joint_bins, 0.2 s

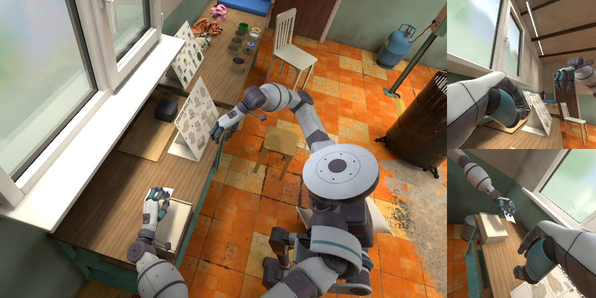R joints 110 71 -46 127 93 -70 12, 618 -221 307, 13 12 -98, 70 69 18, 31, tips 22 32 153, 30 83 155, 6 83 155. L joints 135 56 -116 95 29 47 92, 755 118 217, -16 -88 -44, -54 46 -71, 3, tips 22 -54 150, 30 -68 149, 6 -86 154. Torso joints 268. Base. Camera 490 682 1328, 8 -64 -77, -95 -28 13

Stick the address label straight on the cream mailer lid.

128 129 128 128 128 128 128 66 128 128 128 128 128 128 128 128 128 128 128 128 128 128 128 128 0 128 128 128 128 128 128 128 128 128 128 106 147 128
